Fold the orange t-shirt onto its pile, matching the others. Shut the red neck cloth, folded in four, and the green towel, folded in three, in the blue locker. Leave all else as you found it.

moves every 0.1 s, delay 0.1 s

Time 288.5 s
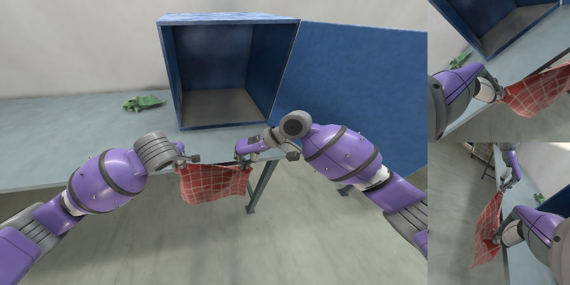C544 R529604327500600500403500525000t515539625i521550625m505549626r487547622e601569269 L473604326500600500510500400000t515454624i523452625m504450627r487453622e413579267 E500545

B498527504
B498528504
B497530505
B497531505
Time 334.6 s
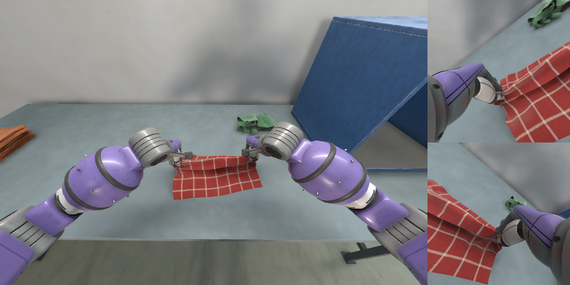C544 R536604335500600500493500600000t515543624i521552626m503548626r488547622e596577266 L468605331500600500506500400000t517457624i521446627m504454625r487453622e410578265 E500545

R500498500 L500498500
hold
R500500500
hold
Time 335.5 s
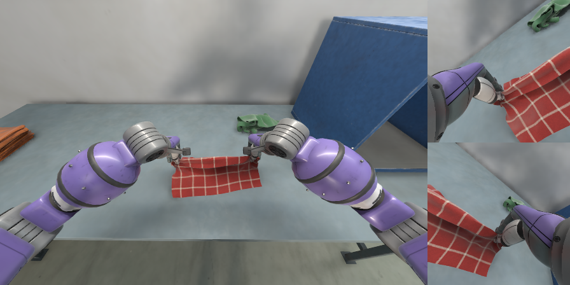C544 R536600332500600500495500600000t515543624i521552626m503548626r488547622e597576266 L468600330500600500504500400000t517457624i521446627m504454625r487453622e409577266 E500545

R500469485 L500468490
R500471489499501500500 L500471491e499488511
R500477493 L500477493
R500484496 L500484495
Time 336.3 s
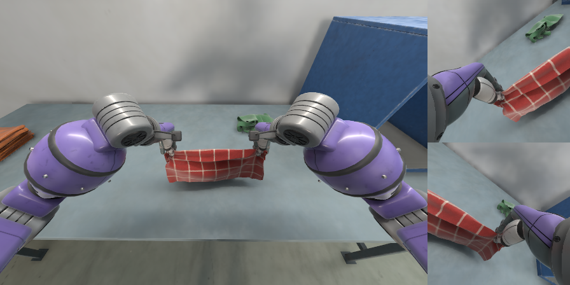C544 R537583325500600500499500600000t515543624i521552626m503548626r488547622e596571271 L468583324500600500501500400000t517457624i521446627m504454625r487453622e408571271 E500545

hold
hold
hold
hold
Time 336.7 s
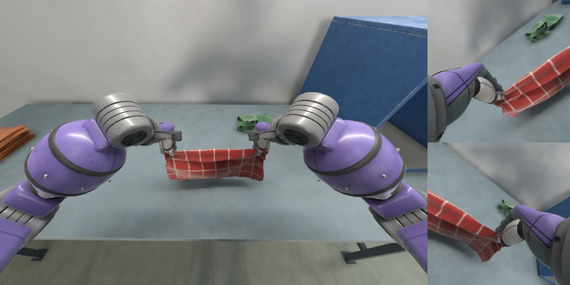C544 R537583325500600500499500600000t515543624i521552626m503548626r488547622e596571271 L468583324500600500501500400000t517457624i521446627m504454625r487453622e408571271 E500545

hold
hold
hold
hold
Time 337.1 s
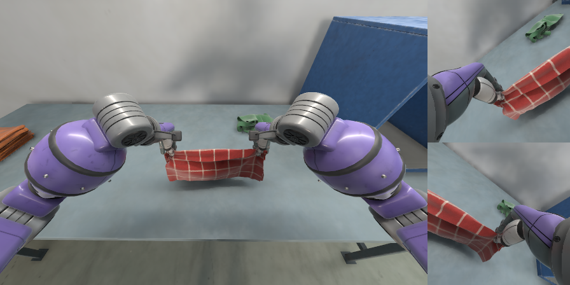C544 R537583325500600500499500600000t515543624i521552626m503548626r488547622e596571271 L468583324500600500501500400000t517457624i521446627m504454625r487453622e408571271 E500545

hold
hold
hold
hold
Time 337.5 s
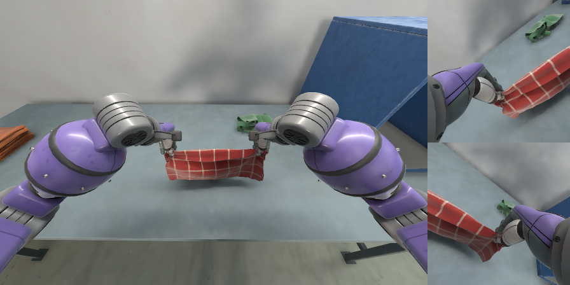C544 R537583325500600500499500600000t515543624i521552626m503548626r488547622e596571271 L468583324500600500501500400000t517457624i521446627m504454625r487453622e408571271 E500545

hold
hold
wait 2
B498500500
B489500500
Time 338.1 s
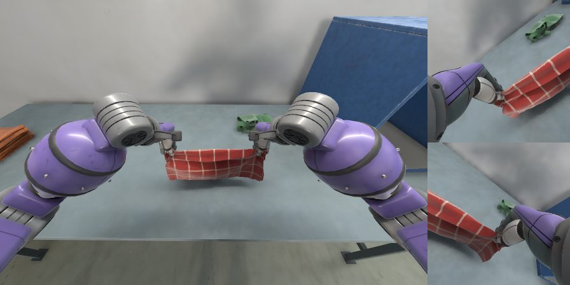C544 R537583325500600500499500600000t515543624i521552626m503548626r488547622e596571271 L468583324500600500501500400000t517457624i521446627m504454625r487453622e408571271 E500545

B477500500
B464500500
B453500500
B446500500
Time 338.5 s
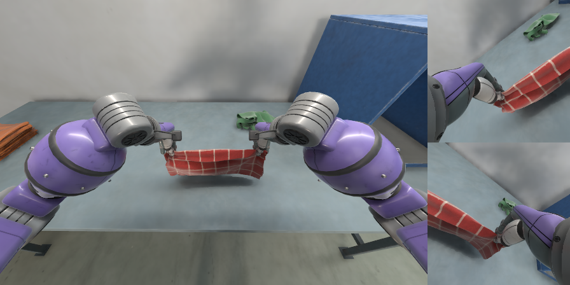C545 R537583325500600499499501600000t515543624i521552626m503548626r488547622e596571270 L468583324500600500501500400000t517457624i521446627m504454625r487453622e408570270 E500545

B440500500
B437500500
B436500500
B440500500
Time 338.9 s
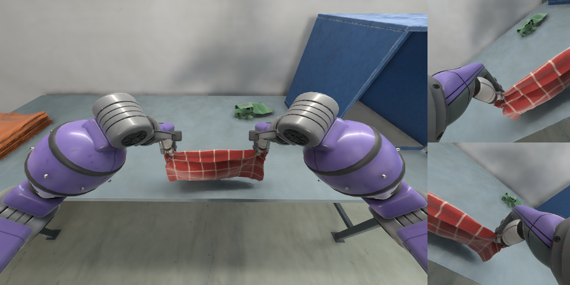C545 R537583325500600499499501600000t515543624i521552626m503548626r488547622e596571271 L468583324500600500501500400000t517457624i521446627m504454625r487453622e408570271 E500545

B444500500
B452500501
B462500501
B474500500
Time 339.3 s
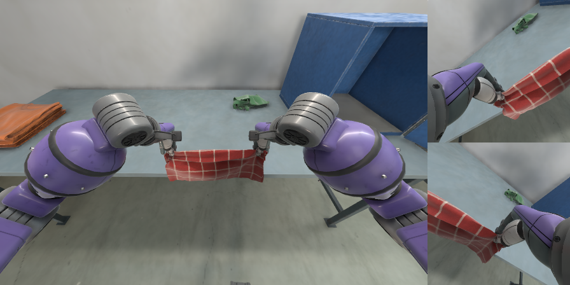C544 R537583325500600500499500600000t515543624i521552626m503548626r488547622e596571272 L468583324500600500501500400000t517457624i521446627m504454625r487453622e408571272 E500545

B485500499
hold
hold
hold
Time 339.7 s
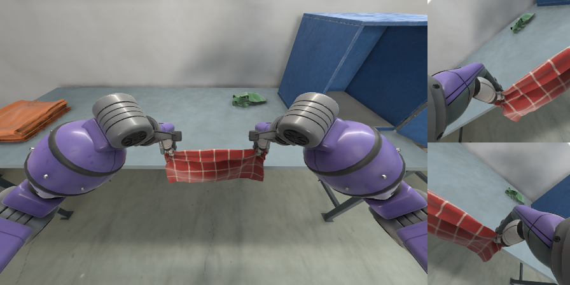C544 R537583325500600500499500600000t515543624i521552626m503548626r488547622e596571272 L468583324500600500501500400000t517457624i521446627m504454625r487453622e408571272 E500545

hold
hold
hold
hold
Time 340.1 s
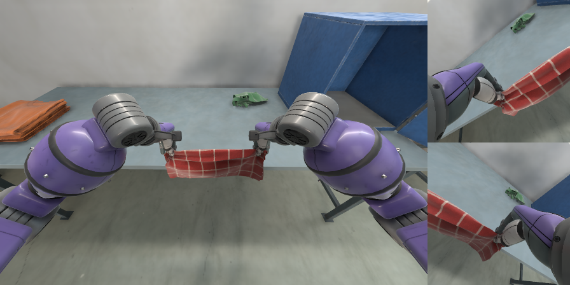C544 R537583325500600500499500600000t515543624i521552626m503548626r488547622e596571271 L468583324500600500501500400000t517457624i521446627m504454625r487453622e408571271 E500545

hold
hold
hold
hold
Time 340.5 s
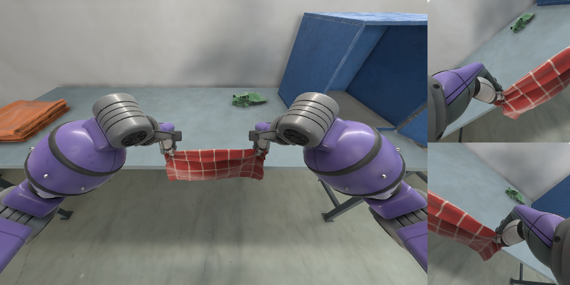C544 R537583325500600500499500600000t515543624i521552626m503548626r488547622e596571271 L468583324500600500501500400000t517457624i521446627m504454625r487453622e408571271 E500545

hold
hold
hold
R500507500 L500507500
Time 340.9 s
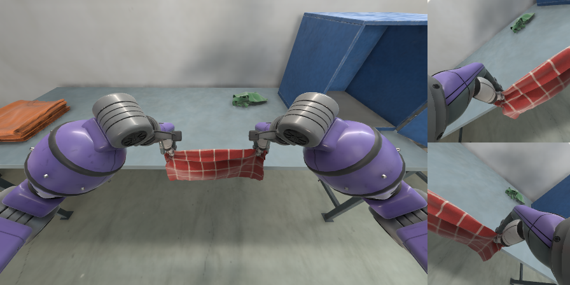C544 R537583325500600500499500600000t515543624i521552626m503548626r488547622e596571271 L468583324500600500501500400000t517457624i521446627m504454625r487453622e408571271 E500545

R500516500 L500516500
R500525500 L500525500
R501531499 L499531500
R501534499 L499534500
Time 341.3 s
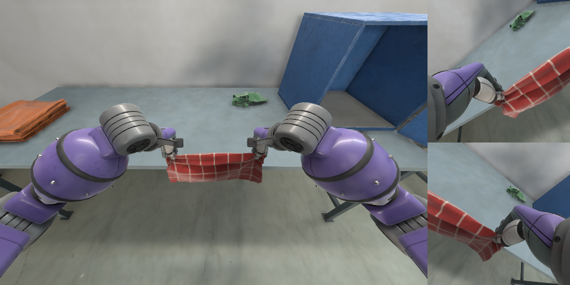C544 R537589325500600500499500600000t515543624i521552626m503548626r488547622e597574268 L468589324500600500501500400000t517457624i521446627m504454625r487453622e407573268 E500545

R500534500 L500534500
R500535500 L500534500
R501533499 L500533500
R501527499 L499527500
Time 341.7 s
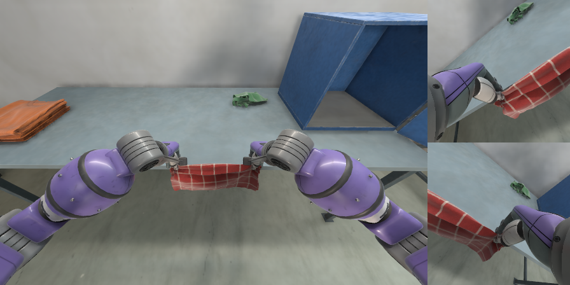C544 R537604325500600499499501600000t515543624i521552626m503548626r488547622e598579261 L468604324500600500500500400000t517457624i521446627m504454625r487453622e406578262 E500545

R500520500 L500519500
R500511500 L500510500
hold
hold
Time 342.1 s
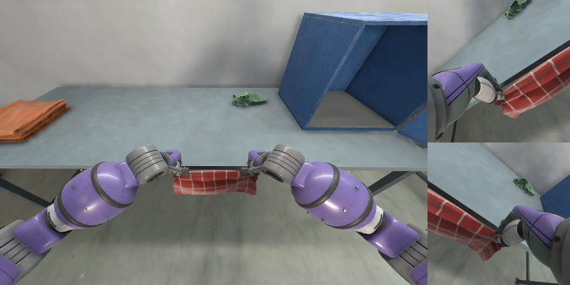C544 R537613325500600499499501600000t515543624i521552626m503548626r488547622e598581258 L468613324500600500501500400000t517457624i521446627m504454625r487453622e407581258 E500545

L500500500
hold
hold
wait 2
B504500500
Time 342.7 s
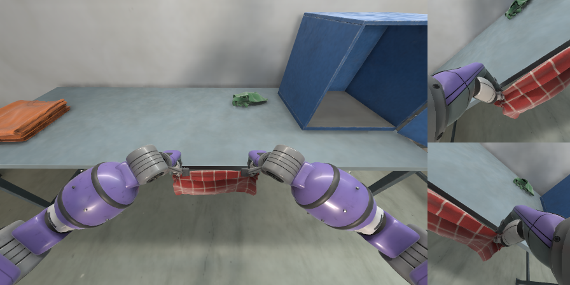C544 R537613325500600500499500600000t515543624i521552626m503548626r488547622e598581257 L468613324500600500501500400000t517457624i521446627m504454625r487453622e406581258 E500545

B516500500
B531500500
B545500500
B554500500
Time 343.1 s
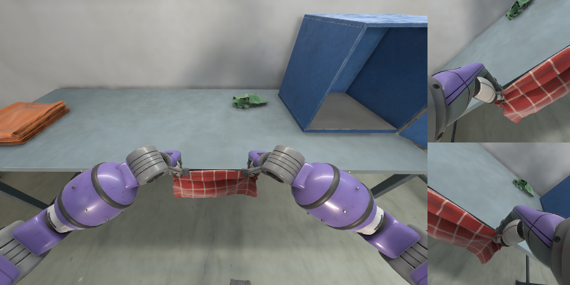C544 R537613325500600500499500600000t515543624i521552626m503548626r488547622e598581259 L468612325500600501501501400000t517457624i521446627m504454625r487453622e406581259 E500545

B557500500
B551500499
B542500499
B529500500
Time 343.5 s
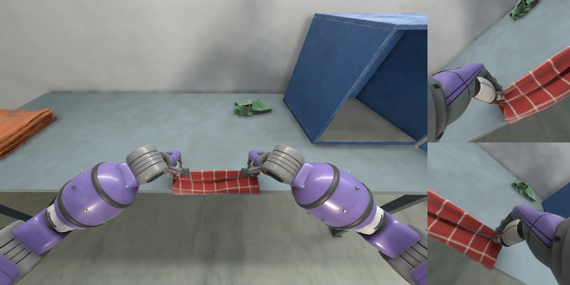C545 R537613324500600499499501600000t515543624i521552626m503548626r488547622e598581257 L468613324500600500501500400000t517457624i521446627m504454625r487453622e407580257 E500545

B514500500
hold
hold
hold
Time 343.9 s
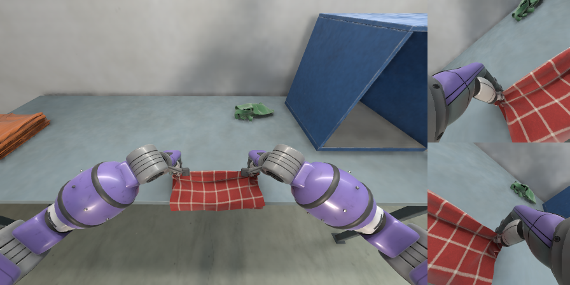C545 R537613324500600499499501600000t515543624i521552626m503548626r488547622e598581257 L468613324500600500501500400000t517457624i521446627m504454625r487453622e407581258 E500545

hold
hold
hold
hold
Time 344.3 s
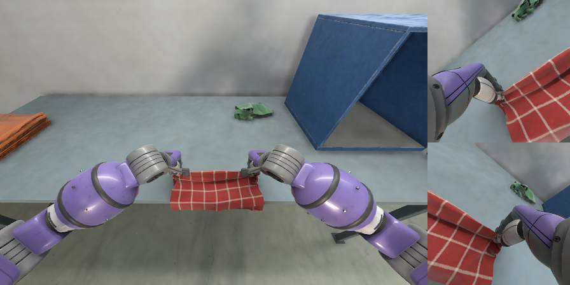C545 R537613325500600500499500600000t515543624i521552626m503548626r488547622e598581257 L468613324500600500501500400000t517457624i521446627m504454625r487453622e407581258 E500545

hold
hold
hold
hold
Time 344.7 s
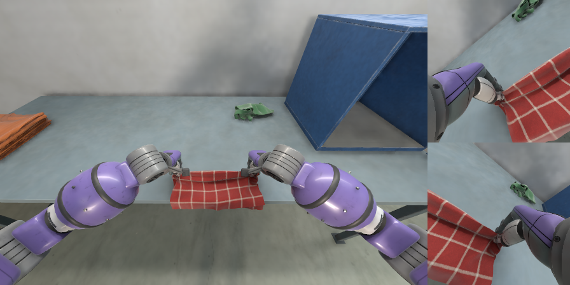C544 R537613325500600500499500600000t515543624i521552626m503548626r488547622e598581257 L468613324500600500501500400000t517457624i521446627m504454625r487453622e407581258 E500545

hold
hold
hold
R500501505497500500500 L500501505497500500500
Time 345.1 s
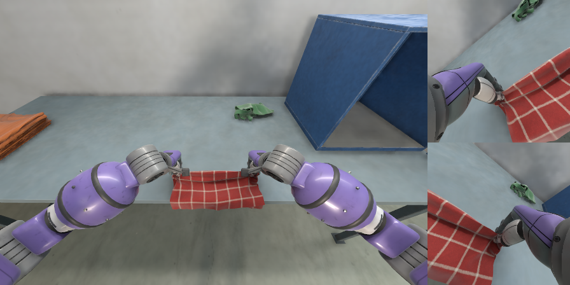C544 R537613325500600500499500600000t515543624i521552626m503548626r488547622e598581257 L468613324500600500501500400000t517457624i521446627m504454625r487453622e407581258 E500545

R500502512494500500500 L500502512494500500500
R500504519491500500500 L499504519490500500500
R500505523488500500500 L499505523487500500500
R500505526486500500500 L499505525486500500500
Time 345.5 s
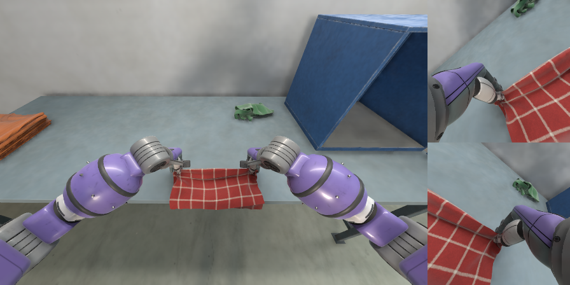C544 R537614329500600491499509600000t515543624i521552626m503548626r488547622e595581262 L468614329500600491501491400000t517457624i521446627m504454625r487453622e409580263 E500545

R500504526486500500500 L499505525487500500500
R500504525487501500500 L499504525487500500500
R499504524487501500500 L500504524487500500500
R500504519489500500500 L500504520490500501500
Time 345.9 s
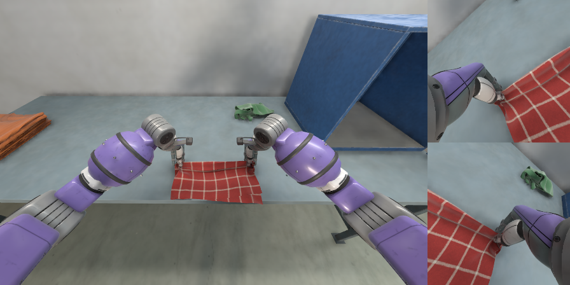C544 R537616339500596471500529596000t515544624i522553626m503548626r488547622e586578274 L468616339501596471501471404000t517457624i521446627m504454625r487453622e418577274 E500545

R500503514493499500500 L500503514493500500500
R500501507497500500500 L500501507496500500500
hold
hold
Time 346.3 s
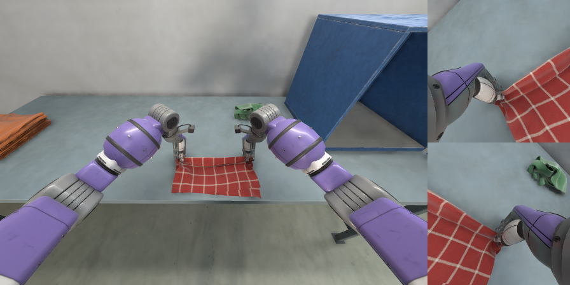C544 R537617345500591459499541591000t515544624i522553626m503548626r488547622e579574281 L468617345501591459501459409000t517457624i521446627m504454625r487453622e425574281 E500545

hold
hold
hold
R500501502502499500500t505537478i497476488m502489493r499503500
